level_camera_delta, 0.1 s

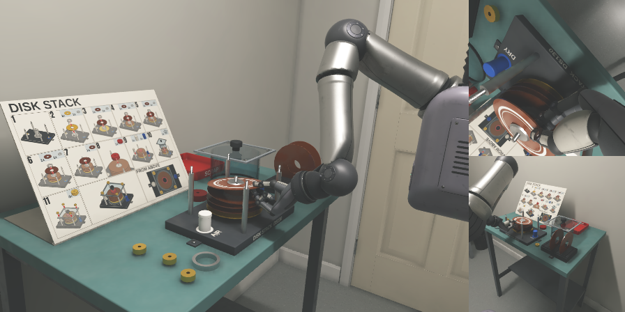R 64 292 786, -78 -12 62, -9 99 7, 0, tips 13 32 104, 20 43 105, 6 42 105, -8 36 47. Base. Camera 388, 1 27 96, 100 -5 0

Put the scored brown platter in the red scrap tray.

R500496499506500509500t502517493i498494497m499494497r500500500 B500500500
